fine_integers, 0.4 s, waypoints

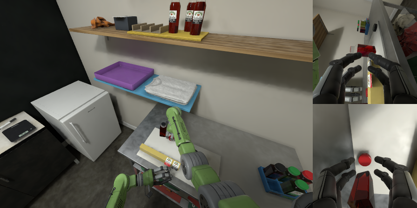R 636 -137 71, 6 -5 -100, -85 51 -8, 46, tips 18 -31 147, 18 31 146, -18 31 147, -18 -31 146. L 357 -79 88, 17 -98 -10, -14 8 -99, 15, tips 19 16 147, 18 -15 147, -18 -15 147, -18 15 146. Base. Camera 119 -1 824, 76 -2 -65, -3 -100 0
63613,-13698,7139,-15317,27057,-1130,4577,1798,-3090,14655,1842,3088,14638,-1842,3093,14653,-1842,-3121,14642,35742,-7935,8797,-3351,22860,-20858,1504,1858,1563,14688,1842,-1541,14676,-1842,-1546,14674,-1842,1536,14645,0,0,0

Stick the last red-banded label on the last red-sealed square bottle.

63770,-13737,6170,-15479,26817,-1184,4556,1798,-3096,14653,1842,3093,14632,-1842,3100,14647,-1842,-3129,14636,35715,-8050,8851,-3265,22812,-20838,1504,1859,1490,14689,1842,-1532,14680,-1842,-1537,14678,-1842,1536,14651,12,2,4
